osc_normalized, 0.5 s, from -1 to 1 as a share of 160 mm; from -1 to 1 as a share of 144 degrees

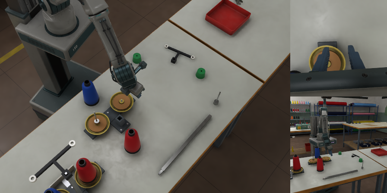R 542 -152 96, 5 24 -97, 98 -21 0, 39. Base. Camera 911 -770 1264, -23 46 -86, 89 46 0

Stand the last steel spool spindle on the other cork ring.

[0.241, 0.260, -0.019, 0.033, 0.013, 0.342, 0.30, 0.000, 0.000, 0.000]
